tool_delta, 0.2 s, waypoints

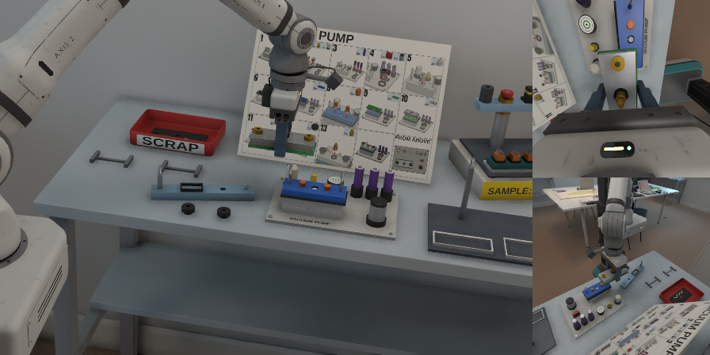R 85 731 1544, 0 100 0, -16 0 -99, 55. Base. Camera 863, 3 46 89, 100 -7 0

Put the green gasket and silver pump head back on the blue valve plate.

R543516499500500500490 B500500500
